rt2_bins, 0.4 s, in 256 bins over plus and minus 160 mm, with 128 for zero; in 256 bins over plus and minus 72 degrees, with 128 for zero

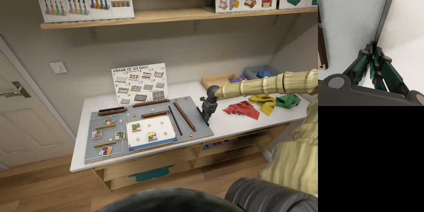R 592 -605 895, 0 0 -100, -18 -98 0, 7. Base. Head -24 44. Camera 126 -34 1650, 66 -29 -70, -41 -91 0

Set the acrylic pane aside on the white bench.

0 128 129 138 128 128 128 255 128 128 128 128 128
